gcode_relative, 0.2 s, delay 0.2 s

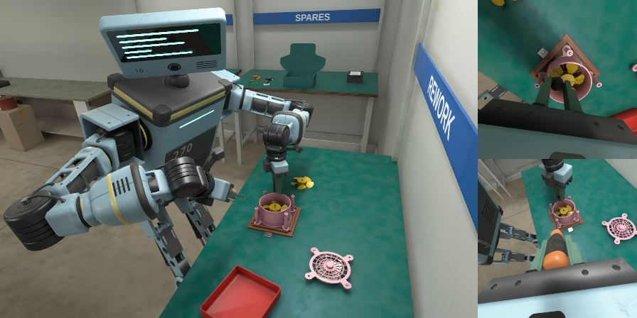R 393 -174 257, -6 74 -67, 100 9 0, 30. L 399 99 117, 1 0 -100, 72 -70 0, 24. Base. Camera 853 -707 751, -53 69 -49, 81 58 -6

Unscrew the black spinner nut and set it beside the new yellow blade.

T1 G91 G1 X0.0 Y0.0 Z0.0 A0.0 B0.0 C0.0 S0.0
T2 G91 G1 X-13.7 Y40.8 Z-3.0 A0.4 B-0.2 C-18.5 S0.0
